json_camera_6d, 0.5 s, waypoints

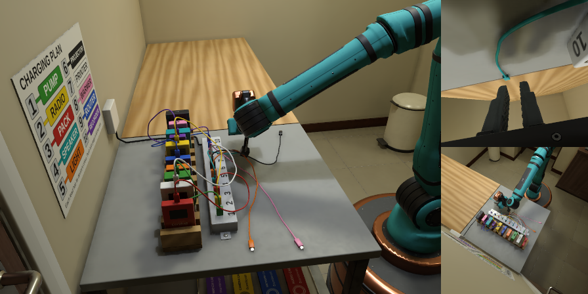R 72 -57 1127, -6 8 100, -99 10 -7, 16. Base. Camera 1399, -4 -85 -53
{"arm": {"position": [0.072, -0.057, 1.127], "rotation": [0.104, 0.992, -0.073, -0.993, 0.099, -0.067], "gripper": 0.016}, "base": [0.000, 0.000, 0.000]}

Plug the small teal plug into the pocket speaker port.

{"arm": {"position": [0.088, -0.082, 1.165], "rotation": [0.099, 0.992, -0.073, -0.994, 0.095, -0.060], "gripper": 0.021}, "base": [0.000, 0.000, 0.000]}
